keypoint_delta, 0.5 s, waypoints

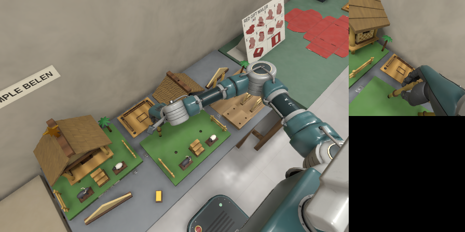R -92 745 409, -3 100 0, -66 -2 75, 6, tips 15 35 124, 24 57 126, 6 56 125, -10 42 58, -21 39 54. Base. Camera 897, -2 86 51, 100 2 0

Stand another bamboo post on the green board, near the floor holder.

R500508500495500504504500495t501506498i499496498m500498500r500500500l501500500 B500500500
